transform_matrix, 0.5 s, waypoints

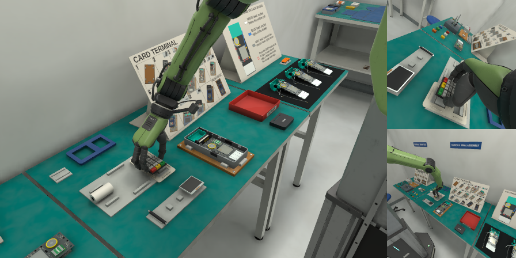R 116 -547 869, 0 -1 -100, 99 14 0, 46, tips 15 15 124, 24 76 125, 6 76 125, -10 43 56. Base. Camera 455 33 1443, -53 -63 -57, -76 65 0
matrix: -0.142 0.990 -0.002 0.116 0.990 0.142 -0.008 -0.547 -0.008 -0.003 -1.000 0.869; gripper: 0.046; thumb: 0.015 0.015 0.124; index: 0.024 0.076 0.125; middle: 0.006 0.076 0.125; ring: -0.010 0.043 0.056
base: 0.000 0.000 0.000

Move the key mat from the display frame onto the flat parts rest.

matrix: -0.177 0.984 0.005 0.193 0.984 0.177 -0.007 -0.555 -0.008 0.004 -1.000 0.904; gripper: 0.031; thumb: 0.016 0.026 0.123; index: 0.023 0.071 0.125; middle: 0.006 0.072 0.124; ring: -0.010 0.042 0.056
